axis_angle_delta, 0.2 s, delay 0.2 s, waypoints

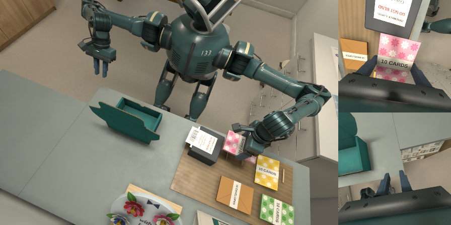R 350 -335 124, 41 -1 -91, 0 -100 1, 26. L 424 326 119, 1 0 -100, -100 6 -1, 87. Base. Camera 741 75 741, -47 -9 -88, -37 93 10

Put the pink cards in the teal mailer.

right position: 0.1 0.0 0.0
left position: -0.1 -9.9 0.3; rotation: 0.22 -0.54 -0.81 0.3; gripper: 7.9
base: 0.0 0.1 0.0
